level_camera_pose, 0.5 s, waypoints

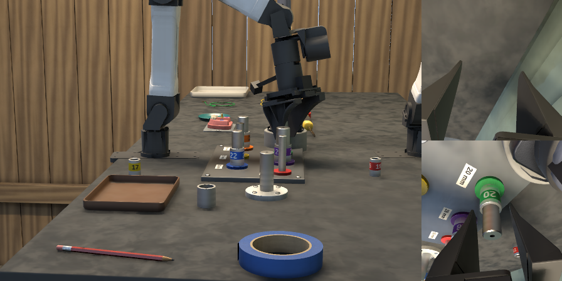R 160 291 1515, 16 97 -20, 78 0 63, 45. L 467 237 1216, -1 100 1, 100 1 2, 75. Camera 349, 0 20 98, 100 0 0
R540573629516597480578500563045 L617559554499600501600501502075

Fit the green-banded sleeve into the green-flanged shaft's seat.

R540554629516597480578500563045
